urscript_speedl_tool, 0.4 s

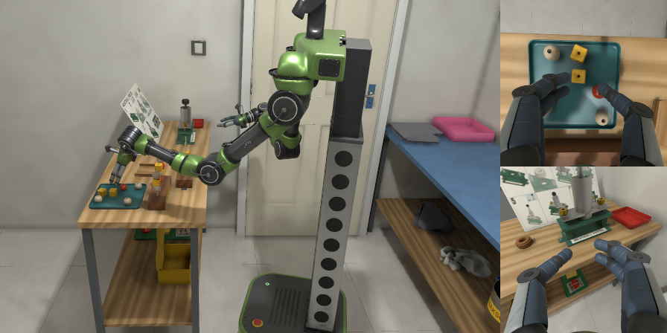R -118 783 2202, -88 34 32, 34 0 94, 32, tips 0 -26 146, 12 24 147, -12 24 147. L -515 823 1603, -40 92 -1, 0 1 100, 40, tips 0 29 145, 12 -28 147, -12 -28 147. Base. Camera 904, 2 42 91, 100 -4 0

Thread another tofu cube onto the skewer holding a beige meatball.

speedl(in_tool([0.000, 0.000, 0.000, 0.00, 0.00, 0.00]), a=5) # right
rq_move(190) # right
set_thumb([0.000, 0.000, 0.000]) # right
set_index([0.000, 0.000, 0.000]) # right
set_middle([0.000, 0.000, 0.000]) # right
speedl(in_tool([0.005, -0.013, 0.032, 0.00, 0.00, 0.00]), a=5) # left
rq_move(174) # left
set_thumb([0.000, 0.000, 0.000]) # left
set_index([0.000, 0.000, 0.000]) # left
set_middle([0.000, 0.000, 0.000]) # left
set_base([0.000, 0.000, 0.000])
